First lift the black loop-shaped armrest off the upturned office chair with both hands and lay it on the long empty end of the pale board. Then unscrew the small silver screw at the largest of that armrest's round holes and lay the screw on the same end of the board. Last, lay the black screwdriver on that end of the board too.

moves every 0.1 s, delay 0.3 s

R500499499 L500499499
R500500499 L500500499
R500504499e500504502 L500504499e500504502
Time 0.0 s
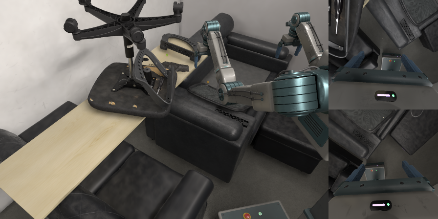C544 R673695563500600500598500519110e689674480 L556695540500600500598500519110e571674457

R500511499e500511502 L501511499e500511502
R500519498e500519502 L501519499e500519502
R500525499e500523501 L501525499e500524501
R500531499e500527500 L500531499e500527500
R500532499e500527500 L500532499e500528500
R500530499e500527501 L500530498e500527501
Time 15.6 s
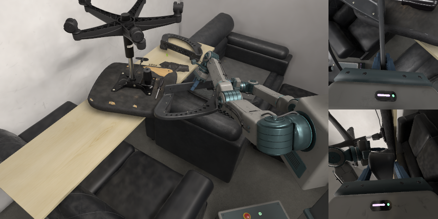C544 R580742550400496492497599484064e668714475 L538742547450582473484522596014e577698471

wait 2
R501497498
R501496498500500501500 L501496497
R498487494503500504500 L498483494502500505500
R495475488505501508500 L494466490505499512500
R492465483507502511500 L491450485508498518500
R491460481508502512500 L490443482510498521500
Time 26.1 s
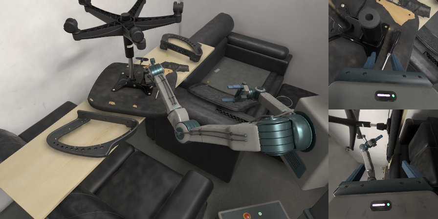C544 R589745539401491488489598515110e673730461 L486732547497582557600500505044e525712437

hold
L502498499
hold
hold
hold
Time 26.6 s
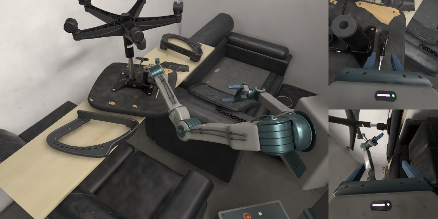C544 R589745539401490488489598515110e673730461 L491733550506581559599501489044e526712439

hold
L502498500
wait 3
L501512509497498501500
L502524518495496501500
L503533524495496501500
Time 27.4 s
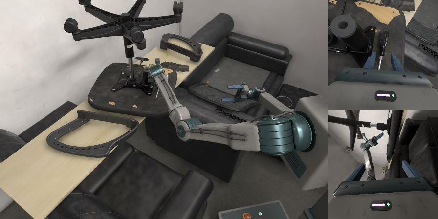C544 R589745539401490488489598515110e673730461 L491734550506581558599501489044e527712439

L503531522
L502521514
hold
hold
hold
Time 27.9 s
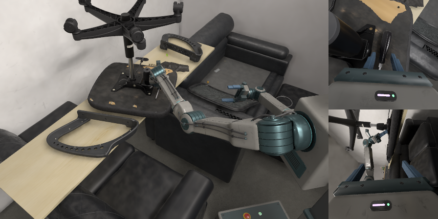C544 R589745539401490488489598515110e673730461 L491745558503584554600501493044e532707448

L502498499500500501460
L502499500500500501460
L502499499500500500460
L501498499
hold
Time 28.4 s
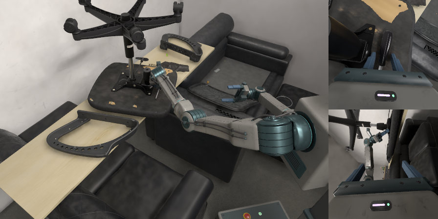C544 R589745539401490488489598515110e673730461 L491746559502584554600502493044e532707448

L501497499500500500472
R501498500500500500487 L503495499
R500495504502501499500 L513480498501500501500
R498491508504503499475 L525465498
R497488511506504498500 L542462501504499500500
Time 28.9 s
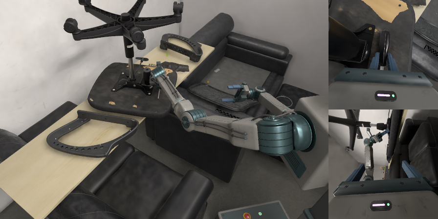C544 R589745539401491488489598515110e673730461 L491746559503584554600501493023e532707448

R497486512507505498462 L554470506505499500500
R497487513507505498500 L564481511507499499500
R497488514507505498485 L567487513508500499500
R497488514507505498500 L569489514509500499500
R497487514507505497487 L569490514509499499500
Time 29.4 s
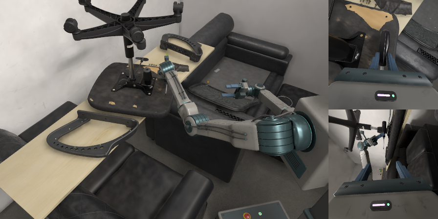C544 R587741543400494492492597523072e672728463 L508734560501581558600502494023e539714447

R497486513507505497500 L569490514509499500500
R497486514507505498488 L569489514508499500500
R497487514507505498500 L569489514508500500500
R497488513507505498500 L569489514509499499500
R498491509 L569490514509499499500
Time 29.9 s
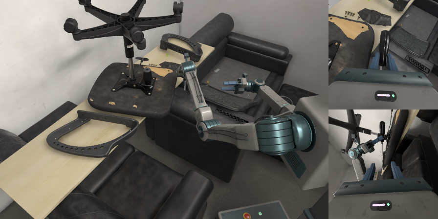C544 R586736550400498499498594533034e671726465 L536731566501573568600502496023e556724447

L569490514509499499500
L568488514509500500500
L565490513508500500500
L547492509
hold
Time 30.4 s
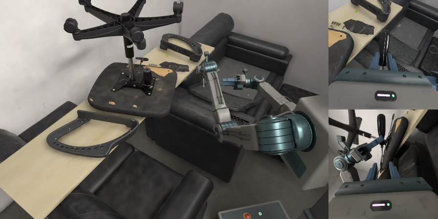C544 R584734553400500503501592539034e670725466 L564727573501565576600502497023e578728449

hold
L500498499501500500500
hold
hold
hold
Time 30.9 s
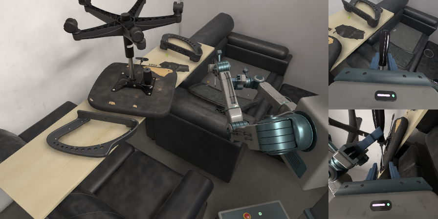C544 R585734553400500503501592539034e670725466 L576726575501561579600502497023e588728449

R487498499500502501500 L501498499
R472498500500504501500
R462498500
R463498500
R475498499
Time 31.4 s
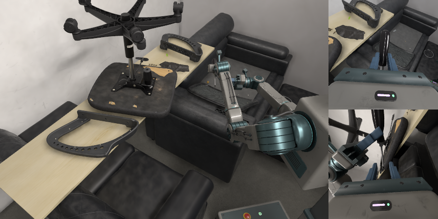C544 R581734554400499505501592539034e668724466 L576726575501561580600502497023e588728449

R487498499
hold
hold
hold
R501498498499500500466
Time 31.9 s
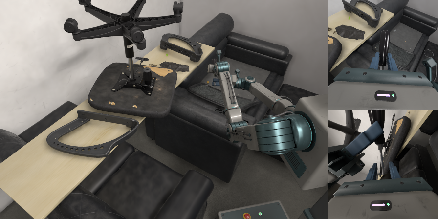C544 R571734554400499507501592539034e662719468 L576726575501561580600502497023e588728449

hold
hold
hold
hold
hold
L501497499500500500527
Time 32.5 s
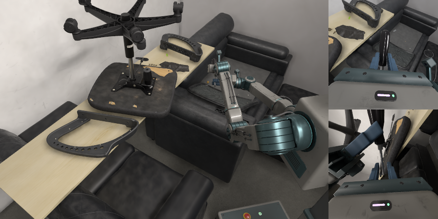C544 R571734554400499507502592538006e662719468 L576726575501561580600502497023e588728449

hold
hold
hold
hold
hold
L500498495499500500500
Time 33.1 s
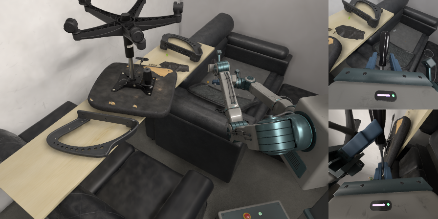C544 R571734554400499507502593538005e662719468 L576726575501561579600502497050e588728449

L500491481494500500500
L499482464489500500500
L498476451485501501500
R501497498504500500500 L498475446482501501500
R501498499519501499500 L498478448481502501500
R501498499537501498500 L498480452480502500500
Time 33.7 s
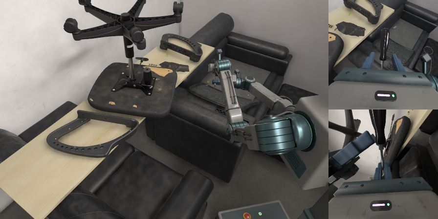C544 R571734554400499507501593538005e662719468 L576721566501568573600502497050e588729448

R501499499549501497500 L497484455479502500500
R500498499555501497500 L497486459480501501500
R500498499556501497500 L498490471485501501500
R501498499557501497500
R501498498556501496500
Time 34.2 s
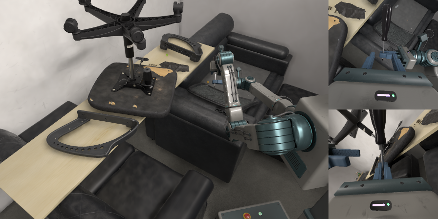C544 R571734554400498507504564577005e662719468 L574714547502585552600502494050e586726451

R501498499556501496500 L501499497
R501498499556501496500 L501499498499500500500
R501498498554501497500
R501498498539500498500
R501498498521500499500
